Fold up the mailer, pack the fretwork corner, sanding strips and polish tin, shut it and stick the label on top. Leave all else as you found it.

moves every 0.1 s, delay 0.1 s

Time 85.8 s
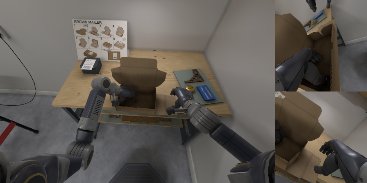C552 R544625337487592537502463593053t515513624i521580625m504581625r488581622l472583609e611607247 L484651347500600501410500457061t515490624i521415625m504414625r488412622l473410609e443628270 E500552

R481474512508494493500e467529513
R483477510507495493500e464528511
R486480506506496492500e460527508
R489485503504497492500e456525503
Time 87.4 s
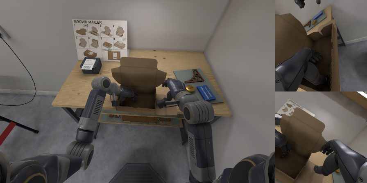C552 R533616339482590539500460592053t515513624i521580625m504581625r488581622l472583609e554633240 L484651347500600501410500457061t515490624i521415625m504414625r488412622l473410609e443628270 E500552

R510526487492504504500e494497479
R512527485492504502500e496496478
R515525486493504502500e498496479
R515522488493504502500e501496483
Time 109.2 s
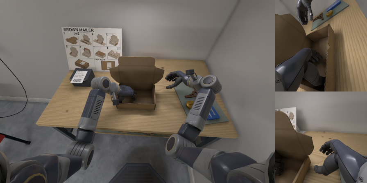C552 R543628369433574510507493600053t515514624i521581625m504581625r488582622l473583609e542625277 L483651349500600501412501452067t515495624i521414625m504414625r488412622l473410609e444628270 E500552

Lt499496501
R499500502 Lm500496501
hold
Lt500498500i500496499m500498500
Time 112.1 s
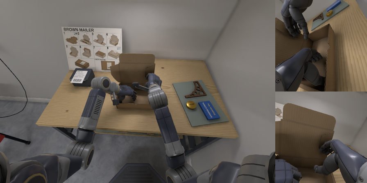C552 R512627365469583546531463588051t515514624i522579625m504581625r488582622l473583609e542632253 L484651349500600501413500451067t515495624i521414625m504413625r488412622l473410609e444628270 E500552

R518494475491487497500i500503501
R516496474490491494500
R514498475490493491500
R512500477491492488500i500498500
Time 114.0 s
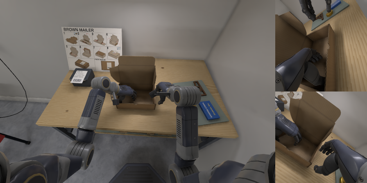C552 R527626340486599509492489599053t515514624i521581626m504581625r488582622l473583609e543632255 L483651349500600501413500451067t515496624i521414625m504413625r488412622l473410609e444628270 E500552

L498470498t500499501i500497501m500498501r500499500l500499500
L500450500t500502500i500497500m500497500r500497500l500498499
R498499498500498500500 L498449497500498499500t500503500i500497500l500498499
R491501501500487498500 L481466497496489493500
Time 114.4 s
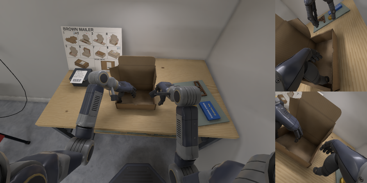C552 R527626340486599509492490599064t515507625i521587626m504587625r488587622l473590609e543632254 L483640348500600500413500451068t515494625i521411626m504411625r488411622l472409609e443626273 E500552

R484503507500475495500e488495517 L462485498492479486500
R479504511499469494500 L453495499490474483500
R478505510499469494500 L453496500490473483500
R480505509500469494500 L455495500490474483500
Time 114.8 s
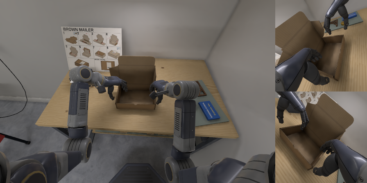C552 R521627343489599504461492592065t515507624i521587626m504587625r488587622l473590609e539630261 L470630347518598493429508430072t515496625i521410625m504410625r488409622l473411609e441626272 E500552

R480504509500469494500 L458494499490474484500
R480504509499469495500 L459494499490474484500
R482507508499471495500 L462494504491474484500
R489520505500483497500 L478498519493477485500
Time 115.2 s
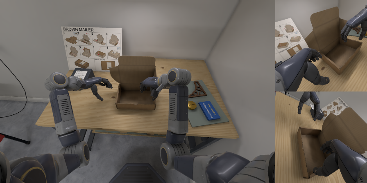C552 R512630346498600500423498564065t515507624i521587626m504587625r488587622l473590609e536625272 L452627347546588493465510407072t515496625i521410625m504410625r488409622l473411609e440628267 E500552

R496534501 L496503535496481488500
R501541499 L509505543498484490500
R502539499501500500500 L513505542499486492500
R502530499 L509504526500492495500
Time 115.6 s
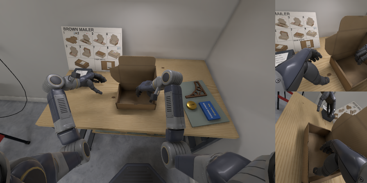C552 R509642348501600499414501551065t515507624i521587626m504587625r488587622l473590609e538627271 L448628360564577503497507400072t515496625i521410625m504410625r488409622l473411609e440627270 E500552

R501520499 L504501509
R500515498
R501515498
R501516498
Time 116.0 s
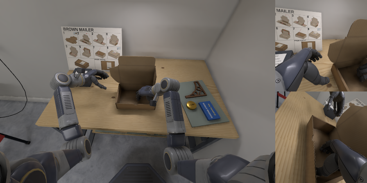C552 R509651348500600501414499551064t515507624i521586626m504586625r488587622l473590609e540628267 L450628367567574508504507400072t515496625i521410625m504410625r488409622l473411609e441626272 E500552

R502516498m499501500
Ri500503499
Rm499502500
Ri500504500
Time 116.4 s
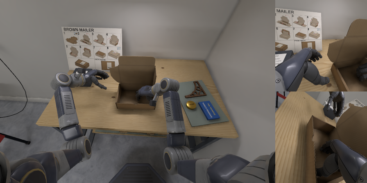C552 R509651349500600501414499551065t515505624i521585625m504586625r488587622l473590609e540628268 L450629368567574508504507400072t515496625i521410625m504410625r488409622l473411609e441626273 E500552

Rt500502501m500502501
Ri500505501
L501500502
Rt500502500i500505500m500502501 L501500502
Ri500506500
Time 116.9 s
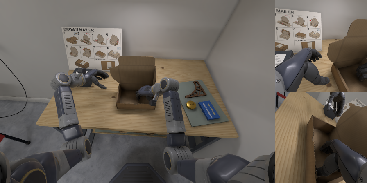C552 R509651350500600501414500551065t515506625i521585625m504587625r488587622l473590609e539628269 L450629368567574508504507400072t515496625i521410625m504410625r488409622l473411609e441626273 E500552

hold
hold
Ri499507500m500502501 L511501503t500493500i500505500m500505500r500505500l499503500
Rt500502501 L521503504t500491500l499503500
L525504503t500496500i500505500m500505500r500505500l499501499
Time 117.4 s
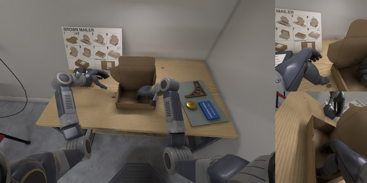C552 R509651350500600501414499551065t515506624i521585625m504587625r488587622l473590609e540628268 L452629369567574508504507400069t515495625i521411625m504411625r488410622l473413610e441626274 E500552

L523504500t500497500i500505500m500505500r500505500l499498499
R502516497498500500500i500503500m500502501 L514502491t500501500i499500500m501500500r500505500l499499498
Rt500508500i500497500m500499500 L506500483t500491499i500504500m500502500r500503500
Rt500516499i500492500m500497500 L504498479500500502500t501479497i500511499m500505499r500504500l500502498
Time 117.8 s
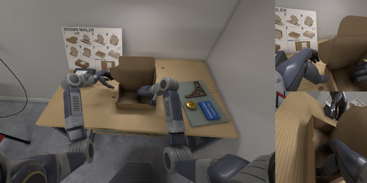C552 R509651349500600501414500551068t515505625i520591625m504586625r488587622l473590609e539628268 L461630368567574508504507400058t515489625i521416625m504417625r488417622l473417611e444628270 E500552

Rt501524498i500487500m500495500 L507497477501499503500t502468493i500518498m500509499
Rt501525498 L514496479504497504500t500507501i500503500m500501501r500499500l500499500
Rt501522498i500489500m500497500 L520495482507496505500r500498500
Rt501515499i500491500m500499500 L525495487508494506500i501498500
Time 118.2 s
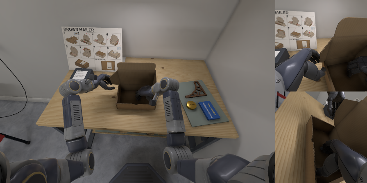C552 R509651349500600501414500551065t515507624i521590625m504584625r488587622l473590609e540628268 L464629359563576512507510401030t516467622i520421625m504423625r488420622l473418609e446631261 E500552

Rt501509500i500493500m500501500 L528495493509493506500i502502500m500499500
Rt501505501m500502501 L530496501509491508500i502504500
Rt501503501i500496501 L529498509508489509500i503504500
Rt501501501m500503501 L527500515508488509500
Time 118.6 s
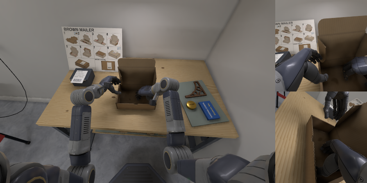C552 R509651350500600501414500551061t515510624i521588625m504583625r488587622l473590609e540628269 L473627357552580529518523404053t515487625i520418625m504419626r488419622l472416609e449633251 E500552

Rt501500500i500497500 L524502518507487509500
Ri500498500 L520502521507488509500
Rt500499500 L516503522506489508500
L511502514504493505500i500498501
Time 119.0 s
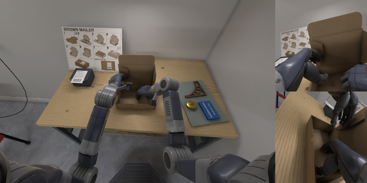C552 R508651350500600501414500551061t515510624i521588625m504583625r488587622l473590609e539628269 L481628365534582545531536412051t515487625i522422625m504420625r488419622l472417609e450633253 E500552

Rt500498500 L504501504501499501500i500497501
Ri500499500m500503500 L493498494497508499500m500499500
L484494485494515498500i500495500
L480492480492517499500
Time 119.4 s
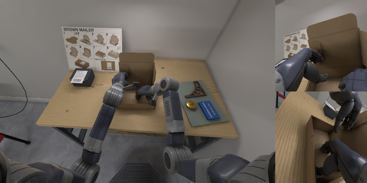C552 R508651350500600501414499551061t515510624i521588625m504584625r488587622l473590609e539628269 L483628366531583547531538413052t515487625i522421626m504420625r488419622l472417609e451633254 E500552

L480492477491516502500
L481494476491512505500i500497500
L483496476491508508500
L485499476492507512500
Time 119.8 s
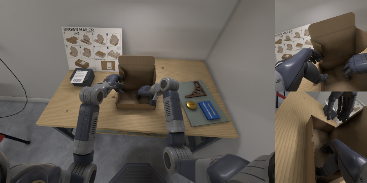C552 R508651350500600501414499551062t515509623i520588625m504585624r488587622l473590609e539628268 L475625356537588529511527404054t515487625i521418626m504419625r488419622l472417609e449633253 E500552

L487501477492508514500i500502500
L488503478492509515500
L489502480492509514500
L493501488495506509500
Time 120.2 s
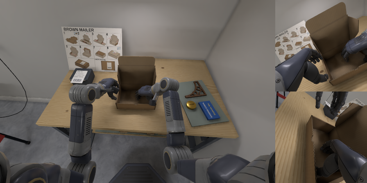C552 R508651350500600501414499551062t515509623i520588625m504585624r488587622l473590609e539628269 L468625344522596515496516401054t515487625i521418626m504419625r488419622l472417609e448632255 E500552

hold
hold
hold
hold
hold
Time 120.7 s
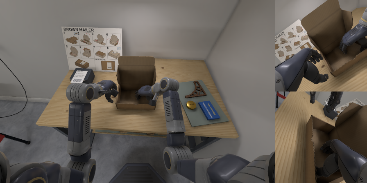C552 R508651350500600501414499551062t515509623i520588625m504585624r488587622l473590609e539628269 L466626341515598509489511401053t515487625i521419626m504419625r488419622l472417609e448632256 E500552

L501501501
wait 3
R504499496t500498501m500503501 L483499502499509498500
R504482496499499500500t500496501i501501501m500504501r500502500l500501500 L466497503498517496500
R501466499t500495500i501502500m500504500r500504500l500503499e492494510 L459494503498520496500
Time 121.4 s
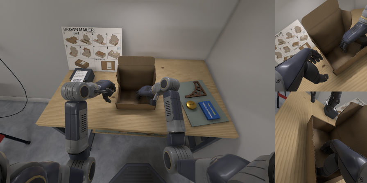C552 R509650348500600499414501551065t515508624i520588625m504587625r488587622l473590609e539628268 L461626341518598506481510402053t515487625i521419626m504419625r488419622l472416609e447632257 E500552

R500458498501500501500t500496500i500503500m500503500 L463493501499520496500
R500458497501500501500 L477495499500513497500
R503462495501503501500
R512474480502519502500 L500500499
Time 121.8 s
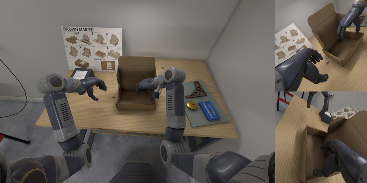C552 R509633347499600501414498551073t514503624i521591625m504591625r488591622l473593608e537625273 L449624341524597501459510409053t515487625i521419626m504419625r488419622l472416609e443629265 E500552

R520487466502533503500
R516494473502525502500
hold
hold
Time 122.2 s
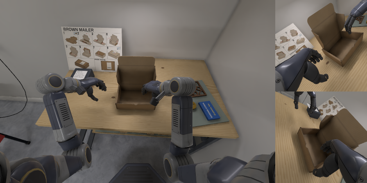C552 R515627338496600505436494576073t514503624i521591625m504591625r488591622l473593608e539630263 L449624341523597501459510409053t515487625i521419626m504419625r488419622l472416609e442629266 E500552

R500502501499500500500
hold
Rt501498500i500503500m500495499r500499500 L501499498
Rt501494500i498507500m500478491r500484497l501493502
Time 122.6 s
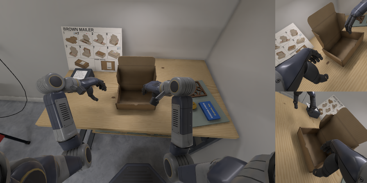C552 R515628338497600504436495577073t514503624i521591625m504590625r488591622l473593608e539630262 L449624341523597500460510409053t515487625i521419626m504419625r488419622l472416609e442629265 E500552

Rt501489500i496511499m501458470r501458480l503468499
Rt500488499i495510499m502462456r502453455l507448478
Rt500492499i497507499r502471452l505458455
Rt500496499i498503499r501491472l503482457
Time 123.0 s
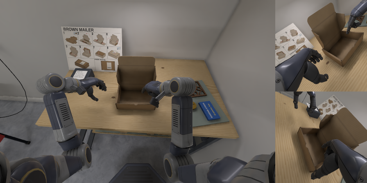C552 R515628338497600504436495577070t515490624i516604624m506546587r489542587l478545596e539630262 L449624341523597500460510409053t515487625i521419626m504419625r488419622l472416609e442629266 E500552

Rm500498493l500499478
Rm500500495r500500498l500502493
R503500499t500504501i500496501r500501495l500501496
R520501499500498499500t500511502i500488501r500501496
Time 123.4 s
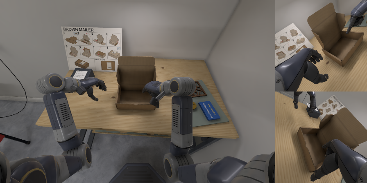C552 R515628338497600504436495577070t515488623i515603625m506543575r490540570l479539562e539630262 L449624341523597501460510409053t515487625i521419626m504419625r488419622l472416609e442629266 E500552

R540501498500496498500t500512501i500489500
R548501498500495498500t500511499i500493498
R549502498500495498500t500509493i500492488
R548502498500495498500t500511487i501489482
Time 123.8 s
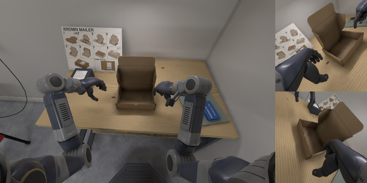C552 R532628338499600504431496573048t515503624i515589625m506544574r490540566l479539560e542630264 L449624341523597501460510409053t515487625i521419626m504419625r488419622l472416609e442629266 E500552

R548501499499495498500t500511484i501490485e505495518
R548502501499495498500t500505491i501497493e506493522
R547504504500495498500t500502497i500501500
R545506512500495498500t500506498i500496499m500500499r500500499l500500499
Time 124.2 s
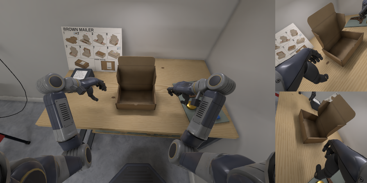C552 R553629339501600504426498567031t516514609i516577608m506544574r490540566l479539560e545628271 L449624341523597501460510409053t515487625i521419626m504419625r488419622l472416609e442629266 E500552

R542507520500495498500t500503498i500499500m500499500l501500500
R538509525500496498500t500505498i500495498m500500499l500500499
R536510528500497498500t500499499i500501500m500500501l500500501
R535510529500497498500
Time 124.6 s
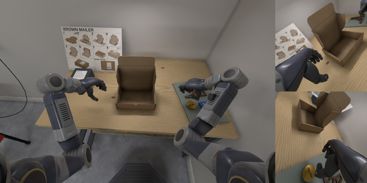C552 R571633349503600503422500562025t516519607i516574607m506543574r490540566l479539559e551623283 L449624341523597501460510409053t515487625i521419626m504419625r488419622l472416609e442629265 E500552

R535510529500497498500r500500501
R535510529501497498500
R535510530501497498500
R536509530501497498500
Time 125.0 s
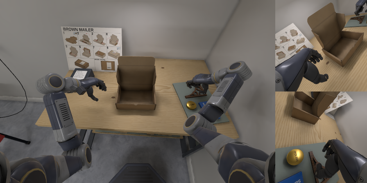C552 R586638363505600503418502558028t516517607i516576607m506543575r490540566l478539560e561614293 L449624341523597501460510409053t515487625i521419626m504419625r488419622l472416609e442629265 E500552

R533508527501497498500
R520505516
hold
hold
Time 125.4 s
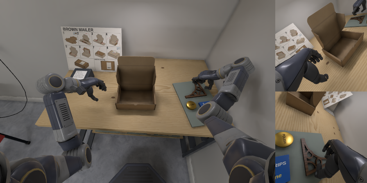C552 R597641372506600503416503555028t516517607i516576607m506543575r490540566l478539560e572603300 L449624341523597501460510409053t515487625i521419626m504419625r488419622l472416609e442629265 E500552

hold
hold
hold
hold
hold
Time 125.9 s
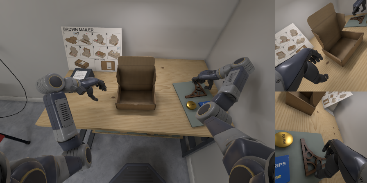C552 R597641372507600504417503555028t516517607i516576607m506543575r490540566l478539560e572604300 L449624341523597500460510409053t515487625i521419626m504419625r488419622l472416609e442629265 E500552

hold
R499512498
R499524499
R499524499
R500518499
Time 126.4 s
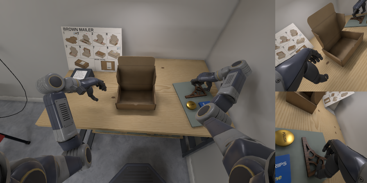C552 R597647372507600504417503555028t516517607i516576607m506543575r490540566l478539560e572605300 L449624341523597501460510409053t515487625i521419626m504419625r488419622l472416609e442629265 E500552

R500515499
R499513499
R499508499
hold
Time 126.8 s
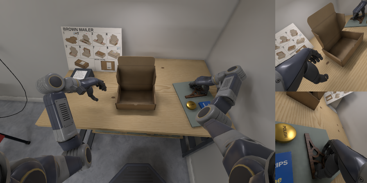C552 R597654372506600504417503555028t516517607i516576607m506543575r490540566l478539560e572606298 L449624341523597501460510409053t515487625i521419626m504419625r488419622l472416609e442629265 E500552

hold
Ri500501501
R500502498t501504500i500496501
Rt501505500
Rt500504500i500495500
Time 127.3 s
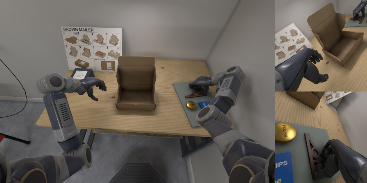C552 R597654373507600504417503555027t516517607i516575607m506543575r490540566l478539560e572606299 L449624341523597501460510409053t515487625i521419626m504419625r488419622l472416609e442629266 E500552

Rt500499500i501495500
Ri501495500
Ri501495500
Ri500495500
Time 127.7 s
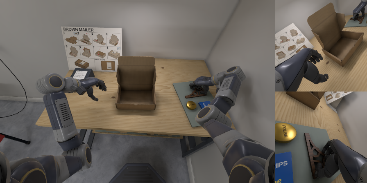C552 R597654373507600504417503555023t516519606i517570608m506543575r490540566l478539560e572606299 L449624341523597501460510409053t515487625i521419626m504419625r488419622l472416609e442629266 E500552

Rt500504499i500498499m500500499r500500499l500500499
Rt501508498i501495498m500500497r500500497l501500497
Rt501511498i502492497
Ri501491496m500500497r500500497l501501497
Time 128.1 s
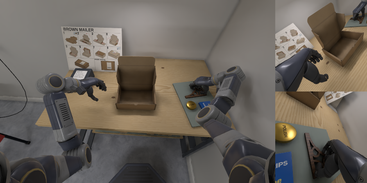C552 R597654373507600504417504555021t516520607i517570608m506544573r490540564l479539558e572606299 L449624341523597501460510409053t515487625i521419626m504419625r488419622l472416609e442629266 E500552

Rt500510497i501489496m500500497r500500497l501501497
Rm500500497r500500497
R500501499m500500497r500500497l500500498
R500498499
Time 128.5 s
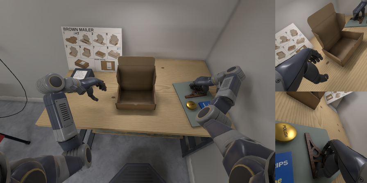C552 R597654373507600504417504555021t516521607i517570608m506544569r490540561l479540555e573606299 L449624341523597501460510409053t515487625i521419626m504419625r488419622l472416609e442629266 E500552

R500492499m500500497r500501497l500500498
R500484498
R499470498m500500497r500501498l500501498
R495460496500501500500e494494507
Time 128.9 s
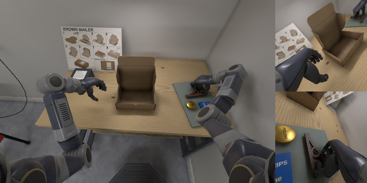C552 R597649372507600504417503555021t516521607i517570608m506544566r490541558l479540553e572606298 L449624341523597500460510409053t515487625i521419626m504419625r488419622l472416609e442629265 E500552

R484464487500505500500m500501498r500501499e481507500
R472475476500510500500
R465486469499514500500m500501499r499501499l500501499
R461491467499515500500
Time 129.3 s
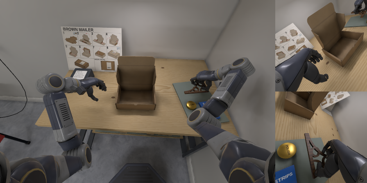C552 R589636365508600504423503564021t516521607i517570608m506545563r490542557l478541552e564610297 L449624341523597500460510409053t515487625i521419626m504419625r488419622l472416609e442629265 E500552

R460494466499515501500
R461494465499515501500
R461494466500516500500
R460494467500516500500
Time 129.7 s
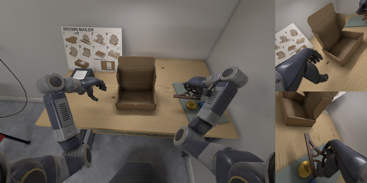C552 R573633350508600502440503580022t516521607i517570608m506545563r490542556l478542551e551622283 L449624341523597500460510409053t515487625i521419626m504419625r488419622l472416609e442629265 E500552

R458495471499515501500
R455496478499514501500
R452498490500513500500
R450500499500512500500
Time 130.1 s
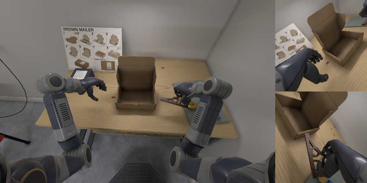C552 R554631339508600500459503591022t516521607i517570608m506545563r490542556l478542551e545630266 L449624341523597500460510409053t515487625i521419626m504419625r488419622l472416609e442629266 E500552

R449500503499511501500
R449500505499511501500
R449500505500511501500e486497500
R449500504501511500500e483496502
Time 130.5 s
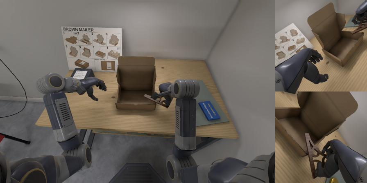C552 R531631340508600498475504597022t516521607i517570608m506545563r490542556l478542551e542631261 L449624341523597500460510409053t515487625i521419626m504419625r488419622l472416609e442629266 E500552

R450501504501511500500
R451501506500511500500
R455501511500510501500
R462502517500507501500
